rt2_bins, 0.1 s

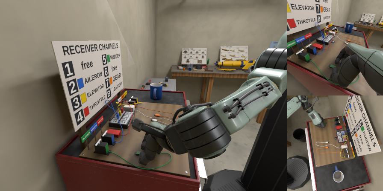R 778 -38 6, 41 -23 -88, -50 -87 0, 7, tips 22 38 128, 24 75 130, 8 52 90, -13 48 80. Camera 888 269 345, -33 -86 -38, -93 37 -2

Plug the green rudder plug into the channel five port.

0 128 128 125 128 128 128 239 128 128 128 128 128 128 128 128 128 128 128 128
